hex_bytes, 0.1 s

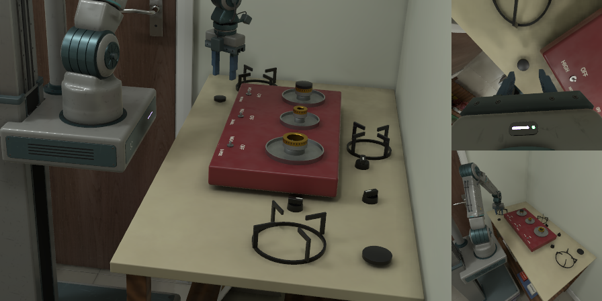R 20 716 2052, 1 100 1, 78 0 -63, 51. Base. Camera 1627, 1 42 91, 100 -3 0

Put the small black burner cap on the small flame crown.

7F67E38808027EF80089D800800800
